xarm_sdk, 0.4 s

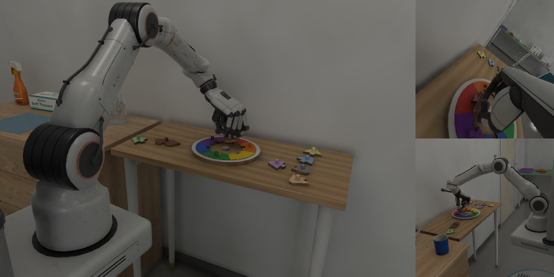R 733 -12 41, 0 -2 -100, 9 -100 2, 0, tips 25 51 154, 26 80 157, 9 64 89, -14 60 80, -31 60 72. Base. Camera -297 -545 469, 80 49 -35, 53 -85 2
arm.set_servo_cartesian([732.7, -12.5, 41.5, 178.9, 0.0, 5.2])
arm.set_gripper_position(0)
arm.move_thumb(24.5, 51.2, 154.0)
arm.move_index(25.8, 80.1, 156.5)
arm.move_middle(9.5, 64.3, 88.7)
arm.move_ring(-14.1, 60.1, 79.8)
arm.move_little(-31.3, 59.7, 72.3)
base.move(0.0, 0.0, 0.0)

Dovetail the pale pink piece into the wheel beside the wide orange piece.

arm.set_servo_cartesian([732.5, -11.8, 35.2, 179.4, 0.1, 5.2])
arm.set_gripper_position(3)
arm.move_thumb(25.4, 57.5, 151.2)
arm.move_index(27.1, 74.0, 153.3)
arm.move_middle(9.5, 64.3, 88.6)
arm.move_ring(-14.3, 60.5, 79.8)
arm.move_little(-30.7, 59.7, 72.2)
base.move(0.0, 0.1, 0.0)
